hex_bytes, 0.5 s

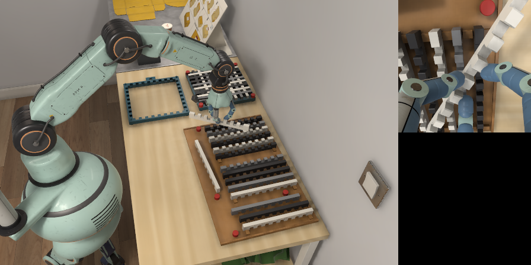R 73 987 1025, 1 100 0, 33 0 94, 26, tips 0 -9 146, 23 15 146, -23 15 146. Base. Camera 1073, 0 72 69, 100 0 0

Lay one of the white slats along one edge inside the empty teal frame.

C52A7E7F880080CC7FEA9800800800800800800800800800800800800
